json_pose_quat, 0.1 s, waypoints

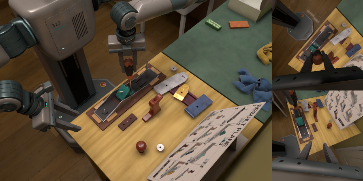R 469 -246 194, 25 44 -86, 87 -49 0, 51. L 435 46 201, 1 -1 -100, 64 77 0, 35. Base. Camera 906 -346 959, -41 37 -83, 70 71 -3
{"right": {"position": [0.469, -0.246, 0.194], "rotation": [0.133, -0.835, -0.485, -0.225], "gripper": 0.051}, "left": {"position": [0.435, 0.046, 0.201], "rotation": [0.007, 0.342, 0.940, 0.000], "gripper": 0.035}, "base": [0.000, 0.000, 0.000]}

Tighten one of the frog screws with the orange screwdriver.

{"right": {"position": [0.468, -0.247, 0.194], "rotation": [0.133, -0.834, -0.486, -0.223]}, "left": {"position": [0.436, 0.046, 0.207], "rotation": [0.006, 0.368, 0.930, 0.000], "gripper": 0.001}}
